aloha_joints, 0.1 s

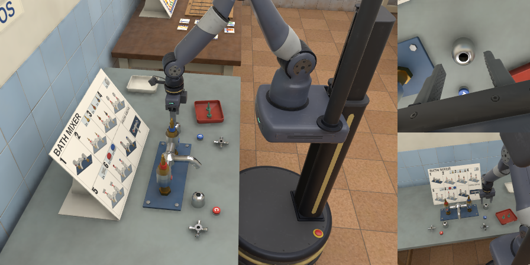R joints -10 45 93 0 42 16, 492 73 892, 0 0 -100, -12 -99 0, 60. Torso joints 549. Base. Camera 430 1111 1732, -2 -75 -66, -100 1 2
[-0.167, 0.777, 1.628, -0.001, 0.737, 0.282, 0.54, 0.549, 0.000, 0.000, 0.000]

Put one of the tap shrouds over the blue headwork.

[-0.167, 0.780, 1.630, -0.007, 0.731, 0.280, 0.54, 0.549, 0.000, 0.000, 0.000]
